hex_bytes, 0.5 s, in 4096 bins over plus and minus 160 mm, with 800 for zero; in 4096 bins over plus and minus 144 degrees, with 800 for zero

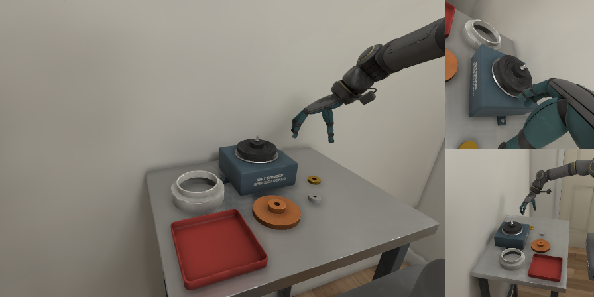R 242 236 619, 0 100 0, -92 0 38, 78, tips 13 -7 104, 18 84 105, 3 84 105. Base. Camera 374, 1 41 91, 100 -2 0

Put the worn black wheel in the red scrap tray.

90CD0B7168037FF77D0608008008007F47FC802800800800800800800
